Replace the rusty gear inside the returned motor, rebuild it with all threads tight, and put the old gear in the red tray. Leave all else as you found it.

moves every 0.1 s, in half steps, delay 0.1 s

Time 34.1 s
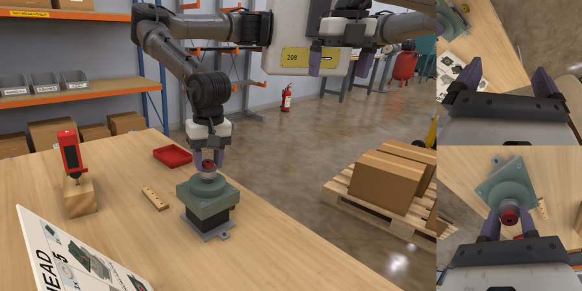C524 R497576387500600500404500473038e453499449 L567523396500600500600500500094e645488415

R500498500500610500500
R500500500500614500500
R500502500500616500500
R500500500500616500500e500498500 Le500502500
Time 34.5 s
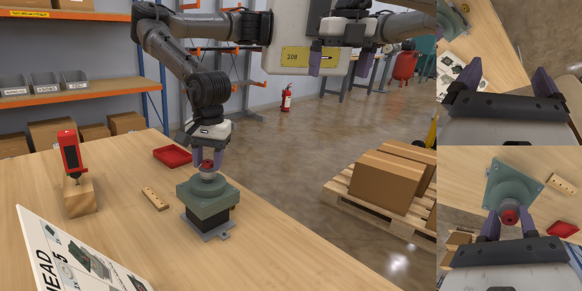C524 R497576387500600500412500548038e453499449 L567523396500600500600500500094e645487415

R500500500500614500500
R500500500500614500500
R500500500500616500500e500498500 Le500502500
R500500500500616500500
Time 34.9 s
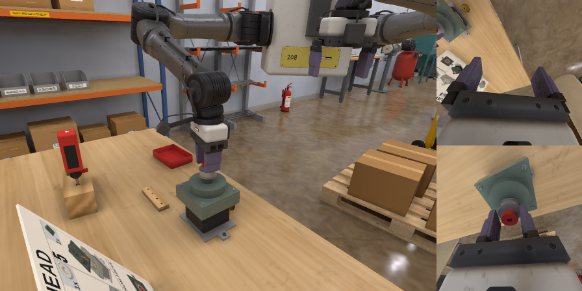C524 R497576387500600500475500597038e453499449 L567523396500600500600500500094e645488415

R500498500500614500500
R500500502500616500500e498500502
R500500500500616500500
R500500498500616500500
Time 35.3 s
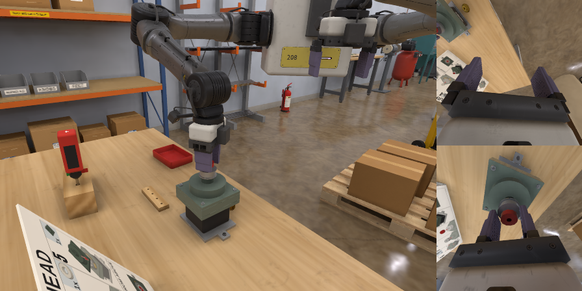C524 R497576387500600500555500584038e452499449 L567522396500600500600500500094e645488415

R500500500500614500500e500500498
R500500502500614500500
R500500500500614500500e500498498
R500500500500616500500
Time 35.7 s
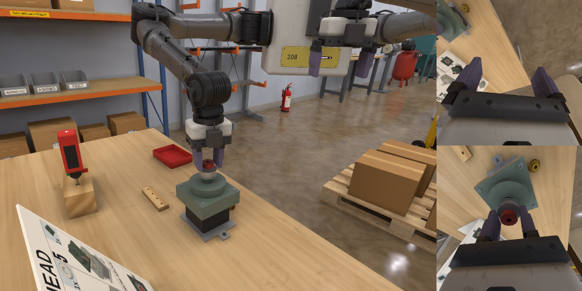C524 R497576387500600500598500517038e453499449 L567523396500600500600500500094e645488415

R500500500500616500500e500498498
R500500500500616500500
R500500500498616500500
R500500500498614500500e498500500
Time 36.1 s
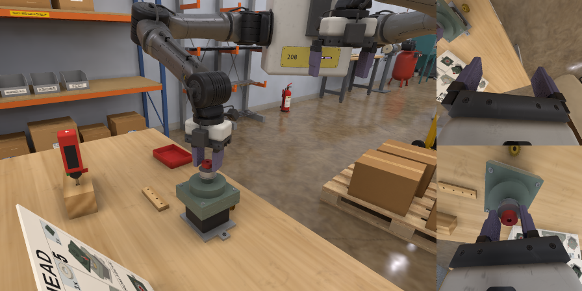C524 R497576387500600500579500439038e452499449 L567523396500600500600500500094e645488415

R500500500500614500500
R500500498500612500500e500498498
R500500500500596500500
R500500500500572500500
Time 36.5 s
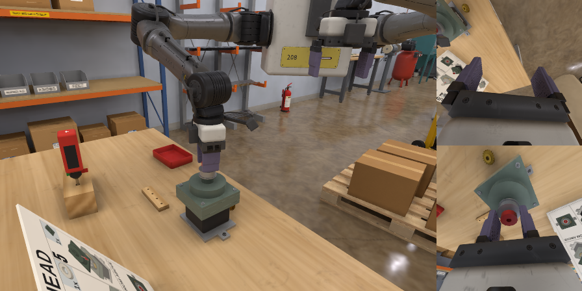C524 R497576387500600500511500401038e453499449 L567523396500600500600500500094e645488415

R500500500500546500500
R500500500498528500500
hold
hold
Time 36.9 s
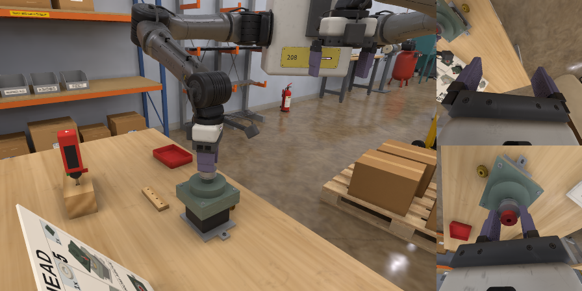C524 R497576387500600500481500402038e452500449 L567523396500600500600500500094e645488415

hold
R500500500500500500462
hold
hold
hold
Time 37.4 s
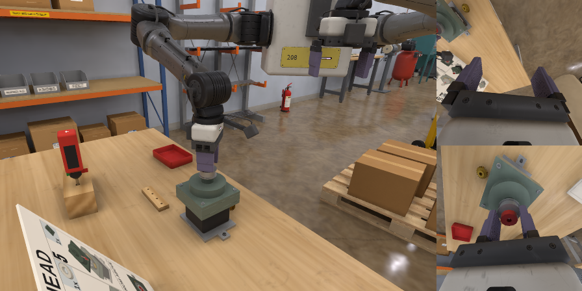C524 R497576387500600500480499402036e452500449 L567523396500600500600500500094e645488415

hold
hold
R502500500500476500500e503494495
R502500500502434500500
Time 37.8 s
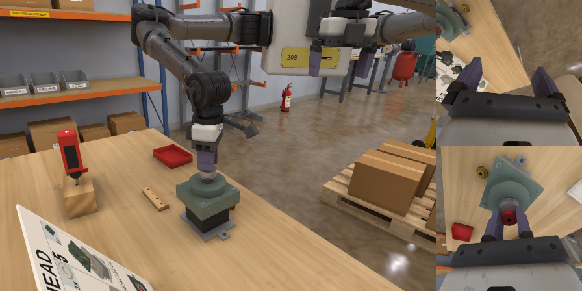C524 R497576387500600500482500402027e452499449 L567523396500600500600500500094e645488415

R500500500502400500500
R500500500500388500500e500500498
R500500500500388500500
R500500500502388500500
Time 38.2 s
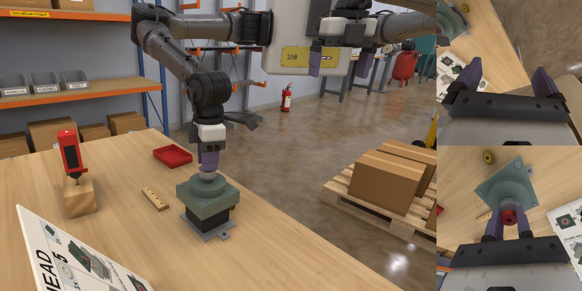C524 R497576387500600499549500413027e452499449 L567523396500600500600500500094e645488415

R500500500502386500500e501498496
R500500500500386500500
R500500500500388500500
R500500500500388500500e502498498 Le500502500
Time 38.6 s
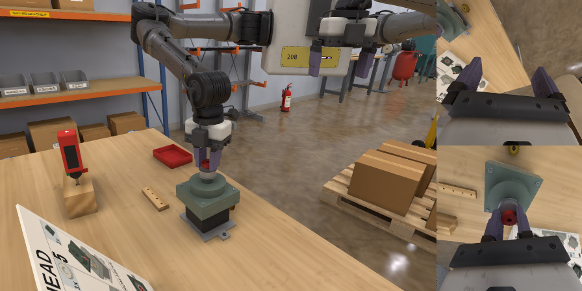C524 R497576387500600500597500475027e452499449 L567523396500600500600500500094e645488415

R500500500500388502500
R500500500500386502500
R500500500500386502500
R500500500500388500500e502496498 Le500502500
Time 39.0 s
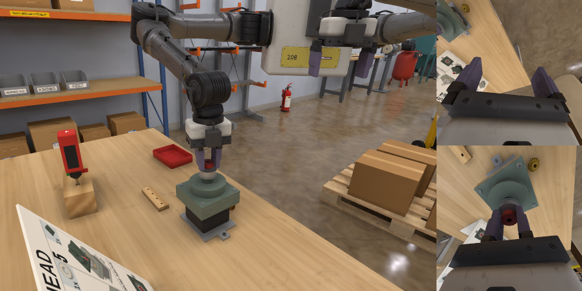C524 R497576387500600500585500552027e452499449 L567523396500600500600500500094e645488415

R500500500500388500500 Le500490502
R500500500500388502500
R502500500500386502500e500500500
R500500500500386500500
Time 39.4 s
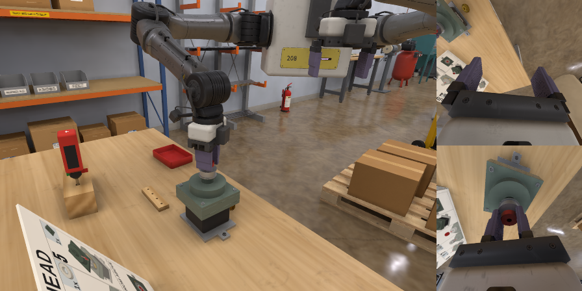C524 R497576387500600500532500595027e452499449 L567523396500600500600500500094e645487416

R500500498500386500500e502498498
R500500500500388500500
R502500500498388500500
R502500500498388500500e500496500 Le498500500
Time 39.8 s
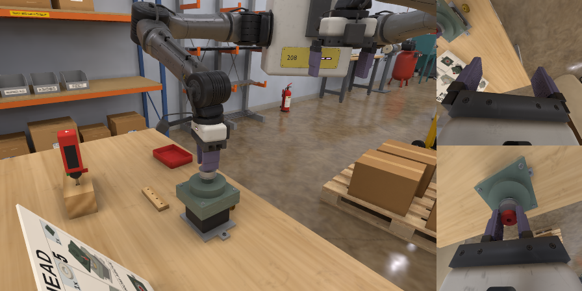C524 R497576387500600500445500583027e452499449 L567523396500600500600500500094e645487415

R502500500500388500500
R502500498500388500500
R500500500500386500500e502500498
R500500500500386500500
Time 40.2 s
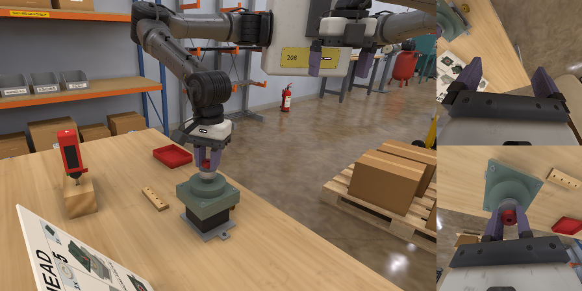C524 R497576387499600500402499518027e453499449 L567523396500600500600500500094e645487415

R502500500500412500500
R502500500500454500500
hold
hold
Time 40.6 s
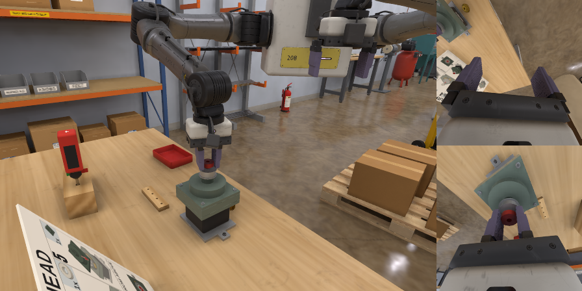C524 R497576387499600500405499468027e453499449 L567523396500600500600500500094e645487415

hold
R500500500500500498511
hold
hold
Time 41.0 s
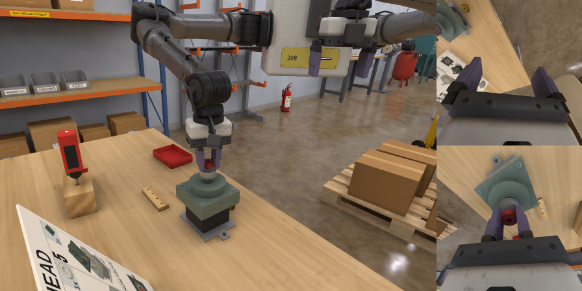C524 R497576387500600500405500468029e453499449 L567523396500600500600500500094e645487415

hold
hold
hold
R500500500500526500500
R500500500500568500500e502496498
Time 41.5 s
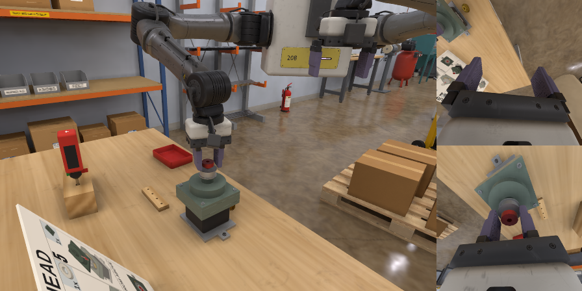C524 R497576387500600500405500469038e453499449 L567523396500600500600500500094e645487415

R500500500500602500500
R500500500498614500500
R500502500500616500500e502500500
R500500500500616500500
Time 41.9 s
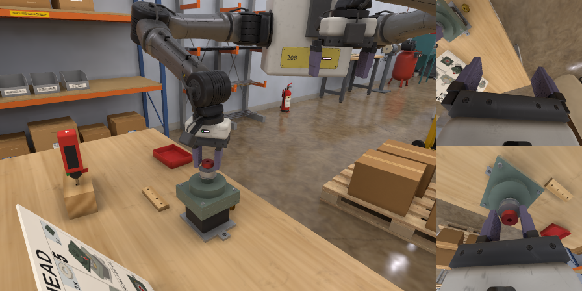C524 R497576387500600500408500538038e452499449 L567523396500600500600500500094e645487415

R500498498500614500500
R500500500500614500500e500498502
R500502502500614500500
R500500500500616500500
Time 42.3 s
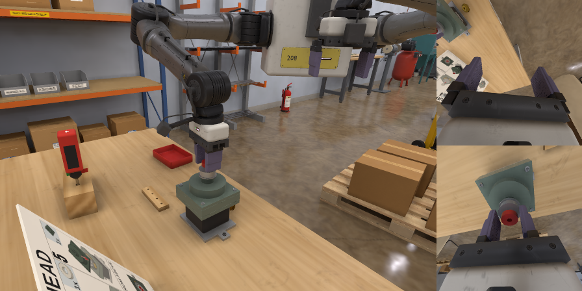C524 R497576387500600500465500594038e453499449 L567523396500600500600500500094e645487415

R500500500500616500500e500500500
R500500500500616500500
R500500498500614500500e502496498 Le500500500
R500500500500614500500
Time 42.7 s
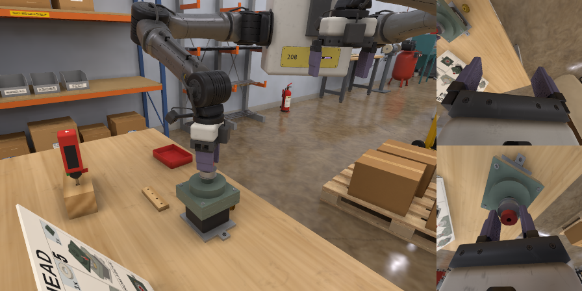C524 R497576387500600500545500589038e453499449 L567523396500600500600500500094e646486415

R500498500500616500500
R500500500500616500500e498500502
R500500500500616500500
R500500500500614500500e500496498
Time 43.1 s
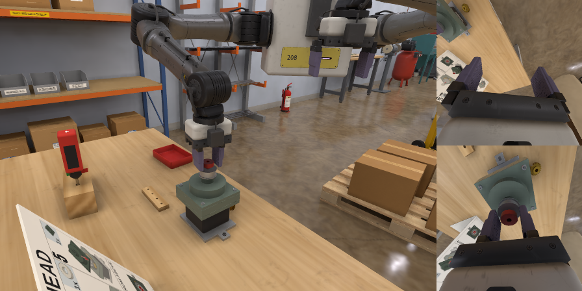C524 R497576387500600500593500537038e452499449 L567523396500600500600500500094e646486415

R500500500500614500500
R500500500498616500500
R500500500498616500500e498500500
R500500502500616500500
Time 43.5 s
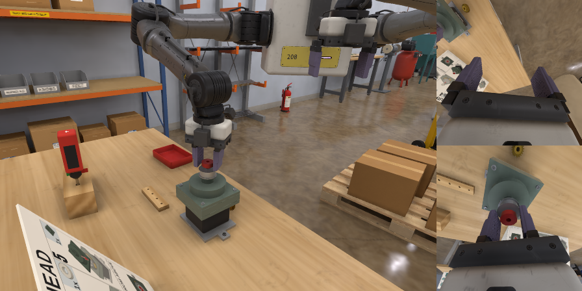C524 R497576387500600500585500448038e452499449 L567523396500600500600500500094e646486415

R500500500500614500500e500498498
R500500500500614500500
R500500500498604500500e500498500 Le500502500
R500500500498586500500
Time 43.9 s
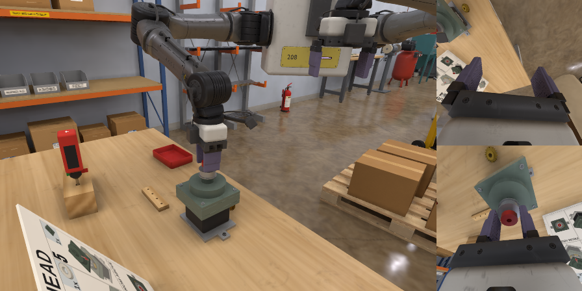C524 R497576387500600500521500402038e453499449 L567523396500600500600500500094e646486415

R500500500500560500500
R500500500500536498500
R500500500500518500500
R500500500
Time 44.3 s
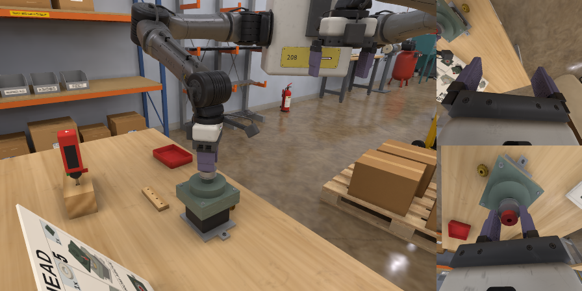C524 R497576387500600500482500402038e452499449 L567523396500600500600500500094e645487415

hold
hold
R500500500500500500462
hold
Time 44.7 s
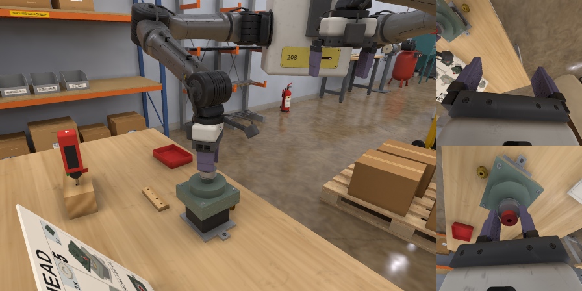C524 R497576387499600500481500402038e453499449 L567523396500600500600500500094e645487415

hold
hold
hold
hold
R500500500500476500500
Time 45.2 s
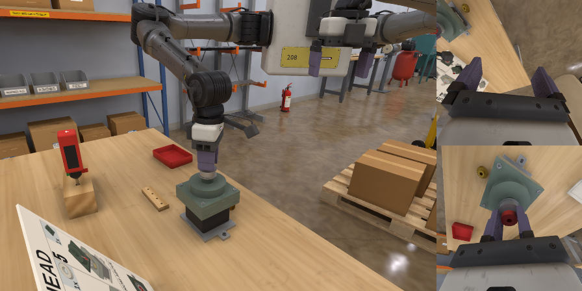C524 R497576387499600500481500402028e453499449 L567523396500600500600500500094e645487415

R500500500500434500500e500496498
R500500500500400500500
R500500500500388500500
R500500500500388500500e500498500 Le500502500
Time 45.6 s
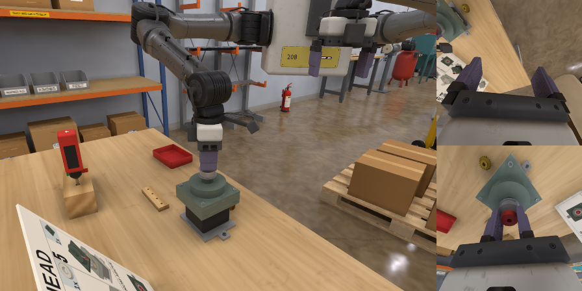C524 R497576387500600500520500402028e453499449 L567522396500600500600500500094e645486415

R500500500500388500500
R500500498502388500500
R500500498502388500500e500500498
R500500498500386500500
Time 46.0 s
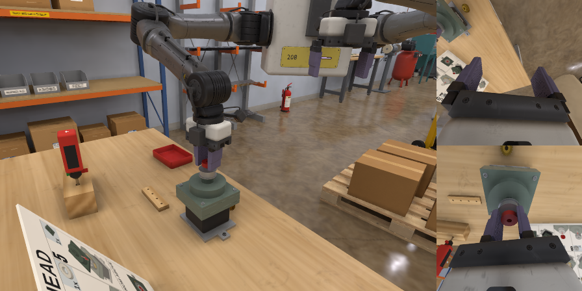C524 R497576387500600500590500455028e453499449 L567523396500600500600500500094e645487415

R500500500500386500500
R500500498500388500500e500496498 Le500502500
R500500498500388500500
R500500498500388500500
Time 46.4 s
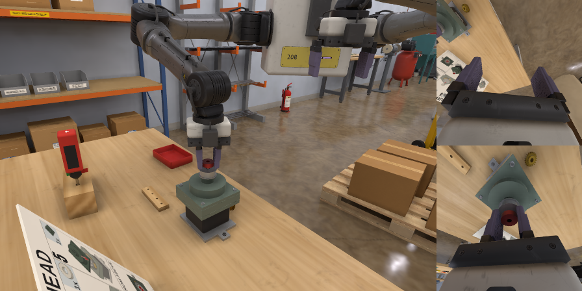C524 R497575387500600500594500534028e453499449 L567523396500600500600500500094e645487415

R500500498500388500500e500498500 Le500502500
R502500498500388500500
R502500498500386500500
R502500498500386500500e500498500 Le500502500
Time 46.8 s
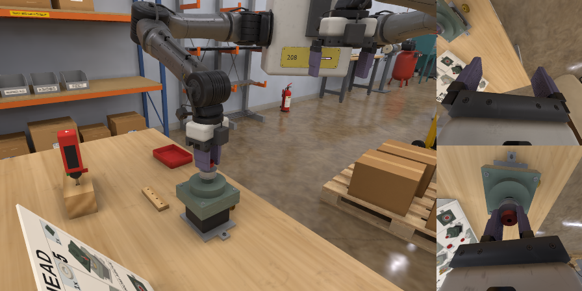C524 R497575387500600500550500587028e453499449 L567523396500600500600500500094e645487415

R502500500498388500500
R502500500498388500500
R502500500500388500500e502500500
R502500500500386500500
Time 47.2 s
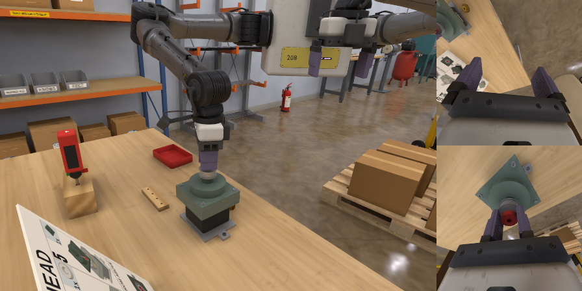C524 R497575387500600500463500593028e453499449 L567523396500600500600500500094e645487415

R502500500500386500500
R502500500500388500500e500498502
R502500500500388500500
R502500500500388500500e502494498
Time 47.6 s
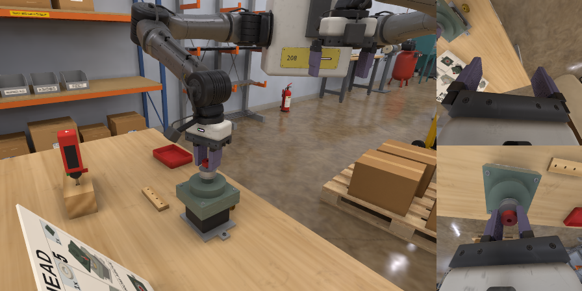C524 R497575387499600500407499537028e453499449 L567522396500600500600500500094e645487415

R500500500500386498500
R500500500500410500500
R500500500500454500500
hold
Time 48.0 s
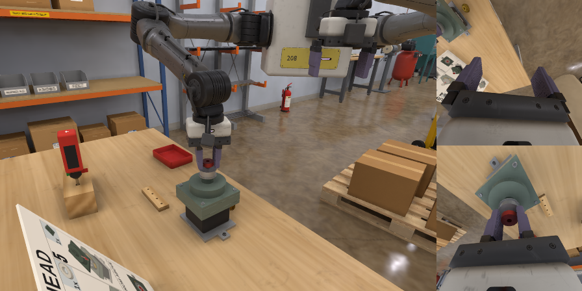C524 R497575387500600500405500469028e453499449 L567523396500600500600500500094e645488415

hold
hold
R500500500500500500510
R500500500500500500509
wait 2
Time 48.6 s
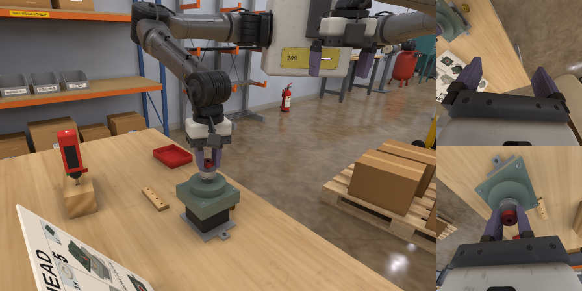C524 R497575387500600500405500467029e453499449 L567523396500600500600500500094e645488415

hold
hold
R500500500500524500500
R500500500500568500500e500498500
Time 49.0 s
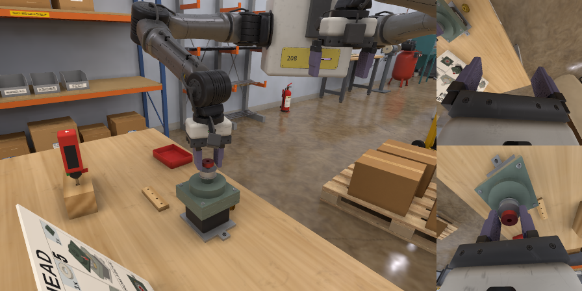C524 R497575387500600500405500467037e453499449 L567523396500600500600500500094e645488415

R500500500500600500500
R500500500500612500500e500498502
R500502500500612500500
R500500500498612500500e500500500
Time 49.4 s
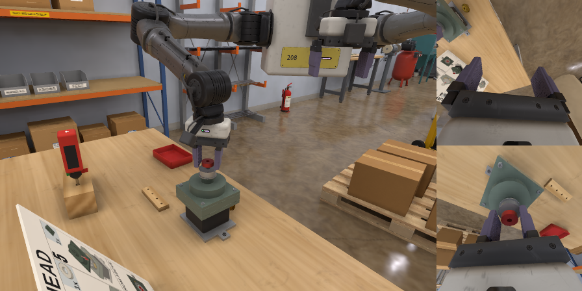C524 R497575387500600500407500537037e453499449 L567523396500600500600500500094e645488415

R500500500500612500500
R500500500500614500500e502498498
R500500500500614500500
R502498500500612500500
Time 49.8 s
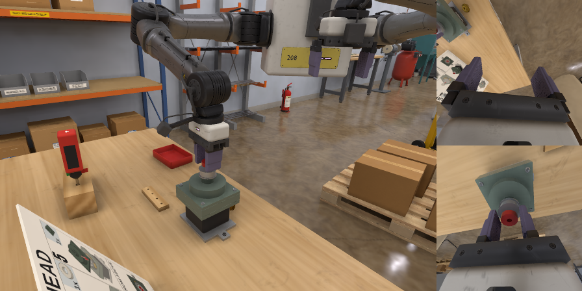C524 R497576387500600500462500593037e453499449 L567523396500600500600500500094e645487415

R500500500500612500500e500500502
R500500500500612500500
R500500500500612500500e502496498
R500500500500612500500
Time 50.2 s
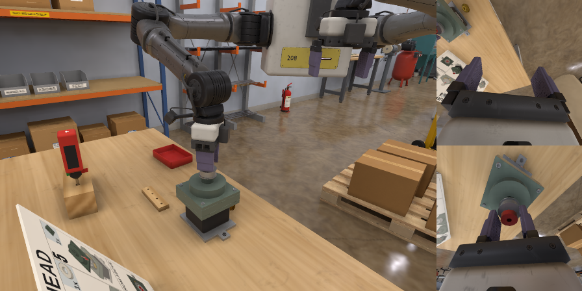C524 R497575387500600500540500591037e452499449 L567523396500600500600500500094e645487415

R500500500498612500500
R500500500500614500500e500500502
R500500500500614500500
R500500498500612500500e502496498 Le500500500
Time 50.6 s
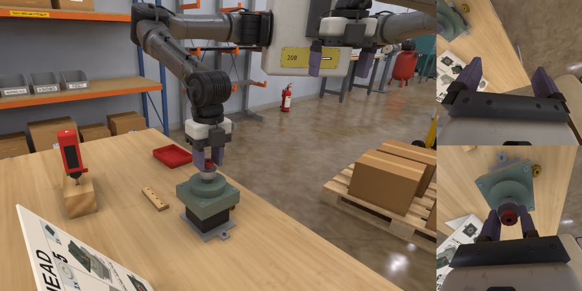C524 R497575387500600500594500534037e453499449 L567523396500600500600500500094e645487415

R500502500500612500500
R500500500500612500500
R500498500500612500500e498498502
R500500500498614500500
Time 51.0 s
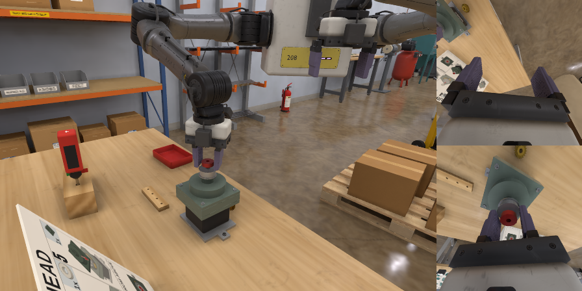C524 R497575387500600500590500456037e453499449 L567523396500600500600500500094e645487415

R500500500498602500500e500496500 Le500502500
R500502502500582500500
R500498500500558500500
R500498500500536500500
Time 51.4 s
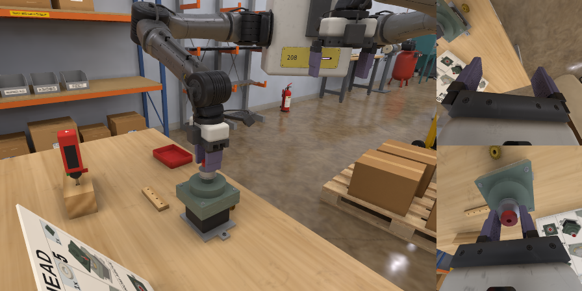C524 R497575387500600500543500410037e453499449 L567523396500600500600500500094e645487415

R500500500500518500500
hold
hold
hold
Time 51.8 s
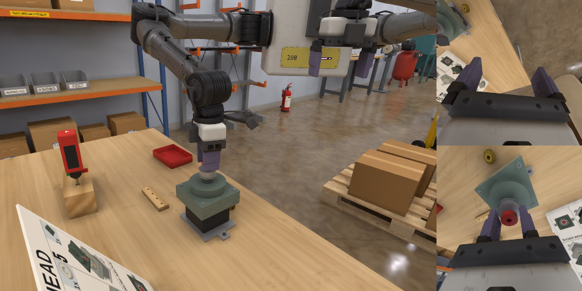C524 R497575387500600500532500405037e452499449 L567523396500600500600500500094e645487415

R500500500500500500463
hold
hold
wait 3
R500500500500476500500
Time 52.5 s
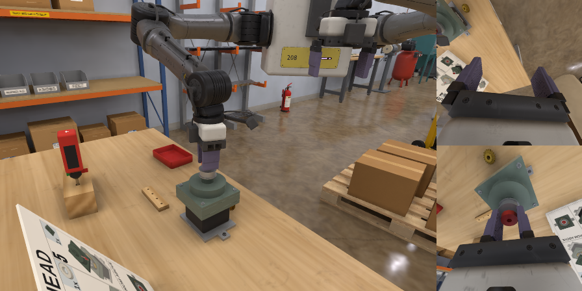C524 R497575387500600500532500405028e452499449 L567523396500600500600500500094e645487415

R500500500500434500500e500498498
R500500500500402500500
R500500500500390500500
R500500498500388500500e502498498 Le500502500
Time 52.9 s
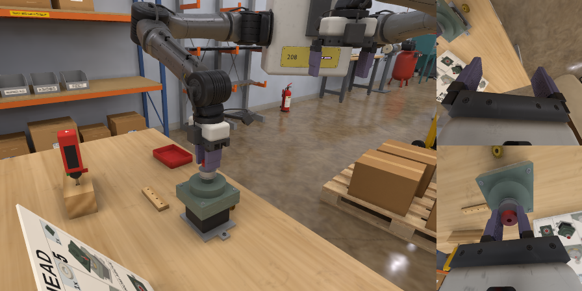C524 R497575387500600500573500432028e452499449 L567523396500600500600500500094e645487415

R500500498500388500500
R500500498500388500500
R500500498500388500500e502498498 Le500502500
R500500498500388500500
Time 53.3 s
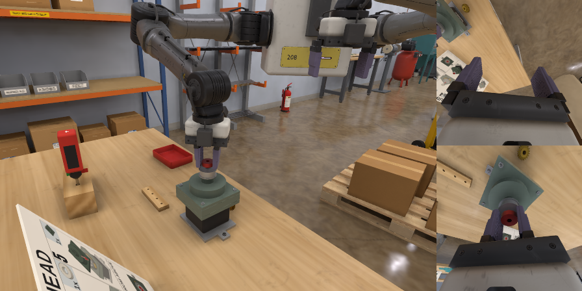C524 R497575387500600500600500505028e452499449 L567523396500600500600500500094e645487415

R500500498500388502500
R502500498500388502500e502500500
R502500498500388500500
R500500498500388500500e502494498
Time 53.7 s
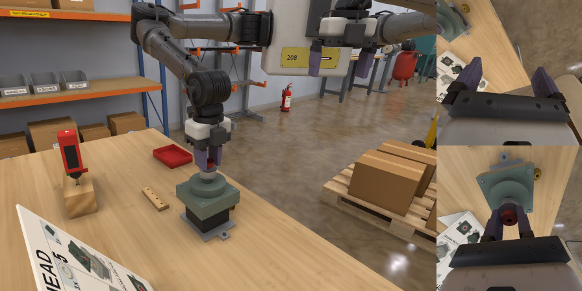C524 R497575387500600500566500575028e453499449 L567523396500600500600500500094e645488415

R500500500500388500500
R502500500500386500500
R502500500500388500500
R502500500500388500500e500498502
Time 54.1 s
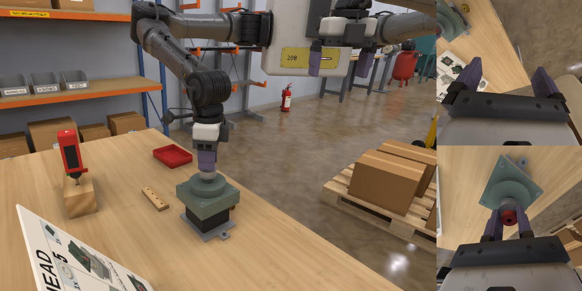C524 R497575387500600500501500600028e453499449 L567523396500600500600500500094e645488415

R502500500500388500500
R502500500500388500500
R502500500500388500500e500498502
R500500500500388498500
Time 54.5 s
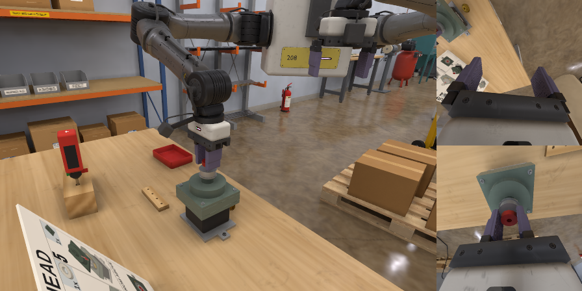C524 R497575387499600500423499563028e453499449 L567523396500600500600500500094e645488415

R500500500500386500500
R500500500500388500500e500498500 Le500502500
R500500500500388500500
R500498500500412500500
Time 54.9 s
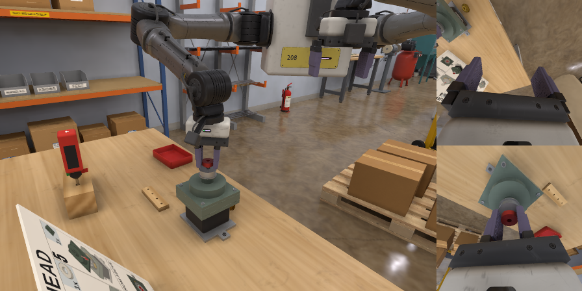C524 R497575387500600500401500488028e453498449 L567523396500600500600500500094e645488415

R500496500500454500500
hold
hold
hold
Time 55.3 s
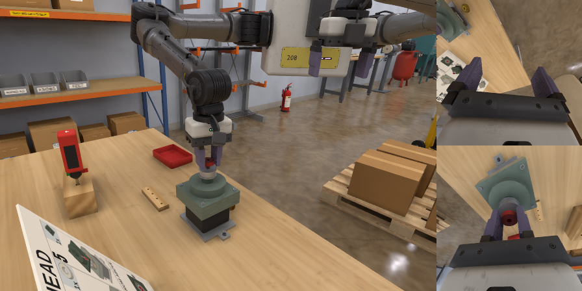C524 R497575387500600500409500459028e452499449 L567523396500600500600500500094e645488415

R500486500500502500500
R502474502500504500500
R505472515500510500500e494480509
R510484533500520500500e491486516 Le500496500
